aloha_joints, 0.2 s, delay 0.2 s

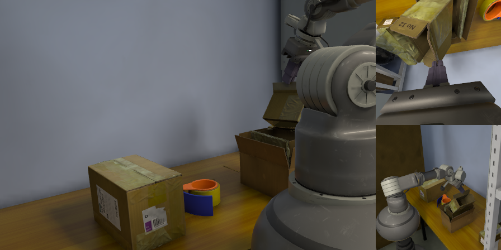R joints 110 58 98 119 115 -51 -169, 409 -284 336, 52 0 -86, 0 100 -1, 2. Torso joints 127. Camera -308 480 418, 85 -48 -20, -50 -86 -6
[1.926, 1.020, 1.714, 2.079, 2.013, -0.888, -2.948, 0.02, 0.127]

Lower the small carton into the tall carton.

[1.914, 0.922, 1.712, 2.220, 1.909, -0.794, -2.759, 0.00, 0.127]
